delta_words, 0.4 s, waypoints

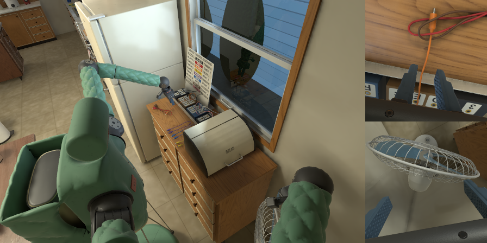R 272 713 282, 0 100 0, -29 0 96, 110. L -182 1055 1357, 18 98 9, -48 0 88, 27. Base. Camera 1142, -6 68 73, 100 9 0

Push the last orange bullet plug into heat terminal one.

R right 0 L down 44 near 2 tipaway 1 B500500500
